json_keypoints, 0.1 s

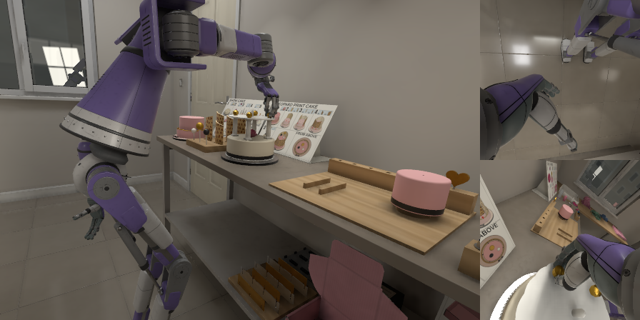R 541 -11 1012, 0 0 -100, -13 -99 0, 14, tips 9 32 123, 25 60 125, 6 62 125, -10 43 56. L -192 225 534, -69 -60 -40, -40 -14 90, 96, tips 15 12 123, 21 -106 124, 4 -106 125, -13 -107 122. Base. Camera -232 -890 1079, 56 79 -24, 82 -57 6
{"right": {"points": [541.4, -11.7, 1132.2, 543.5, 5.5, 1012.2, 539.1, -28.3, 1012.2], "thumb": [9.5, 31.5, 123.3], "index": [25.0, 59.5, 125.0], "middle": [6.2, 61.7, 124.5], "ring": [-9.8, 42.8, 55.6]}, "left": {"points": [-109.1, 297.7, 581.8, -214.9, 216.7, 586.2, -168.5, 233.5, 481.2], "thumb": [15.1, 12.0, 123.1], "index": [21.1, -105.7, 124.2], "middle": [4.0, -106.2, 125.3], "ring": [-12.5, -106.9, 121.6]}, "base": [0.0, 0.0, 0.000]}

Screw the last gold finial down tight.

{"right": {"points": [541.6, -12.5, 1132.1, 542.9, -2.0, 1012.2, 540.2, -22.3, 1012.1], "thumb": [22.5, 58.5, 112.8], "index": [21.0, 47.0, 119.9], "middle": [5.8, 48.8, 118.9], "ring": [-9.8, 42.4, 55.7]}, "left": {"points": [-109.2, 297.4, 582.2, -215.1, 216.4, 586.2, -168.3, 233.3, 481.4]}, "base": [0.1, 0.0, 0.000]}
